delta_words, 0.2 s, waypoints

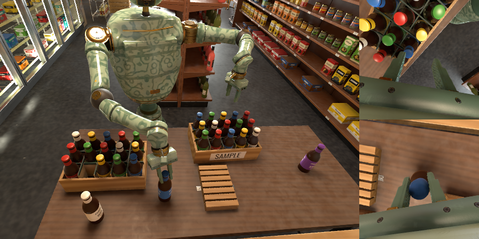R -12 724 445, 18 91 -36, -89 0 -45, 32. L 316 586 862, 0 100 0, -51 0 86, 52. Base. Camera 898, 4 66 75, 100 -6 0

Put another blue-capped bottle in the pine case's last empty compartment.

R down 1 close 32 L right 0 B500500500
